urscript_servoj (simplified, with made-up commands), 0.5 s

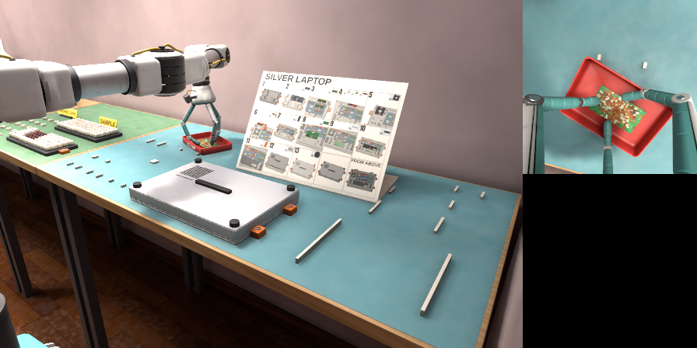R joints 96 17 -88 38 -97 95 137, 743 -155 6, -4 -11 -99, 43 89 -12, 48, tips 0 -27 183, 30 13 185, -30 12 184. Torso joints 263. Base. Camera -230 -952 418, 79 48 -39, 51 -86 -1
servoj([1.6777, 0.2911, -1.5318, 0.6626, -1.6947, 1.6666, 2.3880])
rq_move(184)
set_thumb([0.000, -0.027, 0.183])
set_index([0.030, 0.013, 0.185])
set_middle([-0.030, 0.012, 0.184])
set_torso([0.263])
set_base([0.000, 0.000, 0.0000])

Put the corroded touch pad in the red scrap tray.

servoj([1.7301, 0.2854, -1.5228, 0.6504, -1.6814, 1.7262, 2.3779])
rq_move(160)
set_thumb([0.000, -0.039, 0.190])
set_index([0.034, 0.020, 0.191])
set_middle([-0.033, 0.019, 0.190])
set_base([0.000, 0.000, 0.0002])
